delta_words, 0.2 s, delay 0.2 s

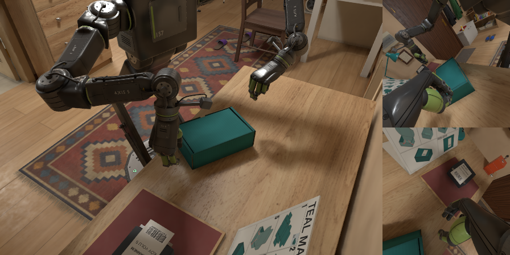R -58 600 567, 14 91 39, -29 42 -86, 30, tips 15 24 124, 24 70 125, 6 69 125, -10 40 66, -21 39 60. L 213 609 851, -19 98 -10, 86 21 46, 0, tips 17 -41 122, 24 -50 125, 6 -48 125, -10 -41 61, -21 -40 55. Base. Camera 752, -2 67 75, 100 3 0

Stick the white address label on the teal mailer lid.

R left 1 up 1 away 2 tipaway 0t500500500m500501500r500500500l500500500 L left 1 up 1 away 2 tipaway 0t501498500i499502499m500500500r500500500l500500499 B514480505
